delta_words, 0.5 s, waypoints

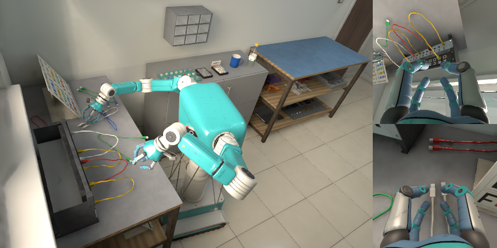R -433 1115 1216, -48 69 -54, -22 51 83, 36, tips 0 -25 123, 25 0 123, 0 25 123, -25 0 123. L -67 839 704, -58 82 2, 57 42 -71, 36, tips 0 25 123, 25 0 123, 0 -25 123, -25 0 123. Base. Camera 1164, 10 66 75, 99 -14 0

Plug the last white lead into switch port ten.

R left 9 up 20 near 20 tipaway 0 open 1t500500501i501500500m500500500r500500500 L right 0 close 1i500500500m500500500r500500500 B500500499
